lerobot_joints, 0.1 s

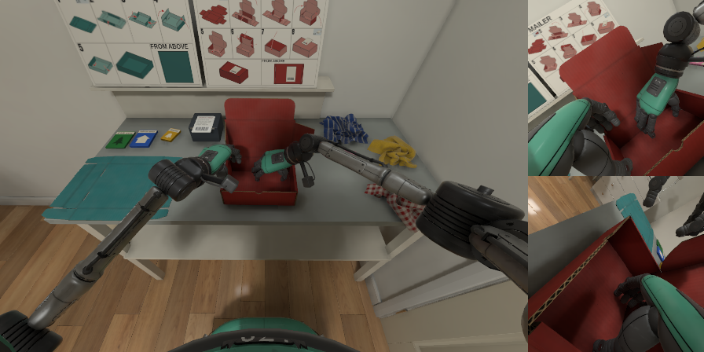R joints 60 23 -72 63 90 -46 -74, 577 -24 820, 31 3 -95, -3 100 2, 71, tips 21 6 125, 22 94 125, 4 89 125, -12 90 122, -28 92 108. L joints 14 32 -28 121 14 -56 31, 498 89 939, 32 -21 -92, -90 23 -37, 52, tips 16 -15 124, 21 -82 125, 4 -83 125, -12 -85 122, -27 -87 109. Torso joints 308. Base. Head 0 45. Camera 107 1 1362, 66 0 -75, 0 -100 0
{"right_j1.pos": 59.9, "right_j2.pos": 23.0, "right_j3.pos": -71.7, "right_j4.pos": 63.1, "right_j5.pos": 89.8, "right_j6.pos": -46.3, "right_j7.pos": -73.7, "right_grip.pos": 74, "right_thumb_x.pos": 20.7, "right_thumb_y.pos": 5.7, "right_thumb_z.pos": 125.0, "right_index_x.pos": 21.8, "right_index_y.pos": 93.5, "right_index_z.pos": 125.2, "right_middle_x.pos": 4.0, "right_middle_y.pos": 89.5, "right_middle_z.pos": 124.9, "right_ring_x.pos": -12.4, "right_ring_y.pos": 89.7, "right_ring_z.pos": 122.0, "right_little_x.pos": -27.6, "right_little_y.pos": 91.8, "right_little_z.pos": 108.2, "left_j1.pos": 13.9, "left_j2.pos": 31.9, "left_j3.pos": -28.3, "left_j4.pos": 121.5, "left_j5.pos": 14.2, "left_j6.pos": -55.8, "left_j7.pos": 31.1, "left_grip.pos": 55, "left_thumb_x.pos": 15.5, "left_thumb_y.pos": -15.1, "left_thumb_z.pos": 124.2, "left_index_x.pos": 21.3, "left_index_y.pos": -81.8, "left_index_z.pos": 125.2, "left_middle_x.pos": 3.9, "left_middle_y.pos": -83.3, "left_middle_z.pos": 125.1, "left_ring_x.pos": -12.5, "left_ring_y.pos": -85.3, "left_ring_z.pos": 121.7, "left_little_x.pos": -27.4, "left_little_y.pos": -86.8, "left_little_z.pos": 109.3, "t1.pos": 308.2, "forward.pos": 0.0, "left.pos": 0.0, "turn_left.pos": 0.0, "pan.pos": 0.0, "tilt.pos": 45.1}

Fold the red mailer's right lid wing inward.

{"right_j1.pos": 61.1, "right_j2.pos": 25.2, "right_j3.pos": -71.1, "right_j4.pos": 67.3, "right_j5.pos": 89.2, "right_j6.pos": -47.9, "right_j7.pos": -70.4, "right_grip.pos": 75, "right_thumb_x.pos": 24.8, "right_thumb_y.pos": 2.8, "right_thumb_z.pos": 124.8, "right_index_x.pos": 20.8, "right_index_y.pos": 90.1, "right_index_z.pos": 125.2, "right_middle_x.pos": 4.0, "right_middle_y.pos": 89.7, "right_middle_z.pos": 124.9, "right_ring_x.pos": -12.4, "right_ring_y.pos": 89.9, "right_ring_z.pos": 122.0, "right_little_x.pos": -27.6, "right_little_y.pos": 91.7, "right_little_z.pos": 108.0, "left_j1.pos": 19.9, "left_j2.pos": 38.7, "left_j3.pos": -32.4, "left_j4.pos": 119.9, "left_j5.pos": 28.6, "left_j6.pos": -52.8, "left_j7.pos": 17.8, "left_grip.pos": 62, "left_thumb_x.pos": 15.5, "left_thumb_y.pos": -9.5, "left_thumb_z.pos": 124.3, "left_index_x.pos": 20.7, "left_index_y.pos": -83.9, "left_index_z.pos": 125.4, "left_middle_x.pos": 4.0, "left_middle_y.pos": -84.3, "left_middle_z.pos": 125.3, "left_ring_x.pos": -12.5, "left_ring_y.pos": -85.2, "left_ring_z.pos": 121.7, "left_little_x.pos": -27.5, "left_little_y.pos": -86.8, "left_little_z.pos": 109.3, "t1.pos": 308.3, "forward.pos": -0.1, "left.pos": -0.1, "turn_left.pos": 0.0, "pan.pos": 0.0, "tilt.pos": 45.1}
